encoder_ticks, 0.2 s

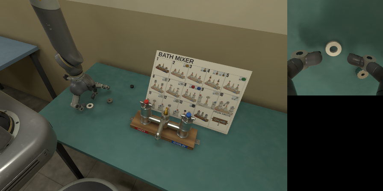R joints -26 49 -2 125 -21 2 46, 443 163 35, 8 0 -100, 100 -1 8, 44, tips 0 -35 158, 30 122 159, 0 32 160, -30 125 157. Torso joints 908. Camera 72 -367 661, 62 34 -70, 49 -87 1
1751,2606,2028,3472,1808,2075,2566,44,0,-35,158,30,122,159,0,32,160,-30,125,157,908

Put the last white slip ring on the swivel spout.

1753,2607,2029,3470,1808,2075,2565,44,0,-35,159,30,126,156,0,33,160,-30,125,157,908
